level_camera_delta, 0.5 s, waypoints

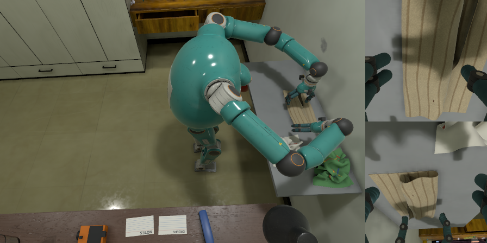R 592 935 528, -1 87 49, -100 -1 -2, 118, tips 0 -68 145, 12 67 146, -12 67 147. L 603 953 711, 0 100 -2, 100 0 3, 87, tips 0 53 146, 12 -51 147, -12 -51 146. Base. Camera 1840, -4 85 53, 100 5 0

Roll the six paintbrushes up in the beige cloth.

R500500500500500500501t500499500i500500500m500500500 L500526499501501500501t500499500i500499500m500501500 B500500500
